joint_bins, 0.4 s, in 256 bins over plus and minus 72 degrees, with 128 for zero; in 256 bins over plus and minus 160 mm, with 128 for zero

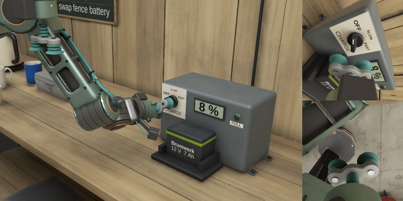R joints 151 -9 60 77 63 -67 125, 455 57 370, 0 0 -100, 79 -61 0, 40. L joints 116 -12 9 88 65 21 104, 698 317 148, 69 69 -22, 57 -34 75, 40. Torso joints 670. Camera 621 -578 510, 4 93 -35, 100 -4 1

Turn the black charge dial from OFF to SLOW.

128 128 128 128 128 128 128 255 116 124 123 126 150 139 164 255 128
